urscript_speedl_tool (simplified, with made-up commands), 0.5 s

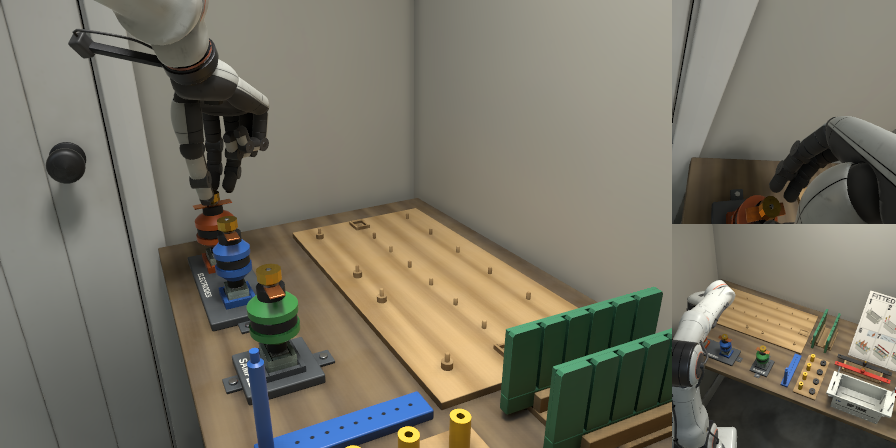R -191 237 757, -7 100 4, 21 -2 98, 32, tips 21 40 177, 34 93 178, 9 93 178, -14 57 94, -30 55 85. Camera 1228, -2 38 93, 100 5 0

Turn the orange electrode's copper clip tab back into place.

speedl(in_tool([0.001, -0.006, -0.002, -0.05, 0.00, 0.72]), a=5)
rq_move(195)
set_thumb([0.000, 0.000, 0.000])
set_index([0.000, 0.000, 0.000])
set_middle([0.000, 0.000, 0.000])
set_ring([0.000, 0.000, 0.000])
set_little([0.000, 0.000, 0.000])
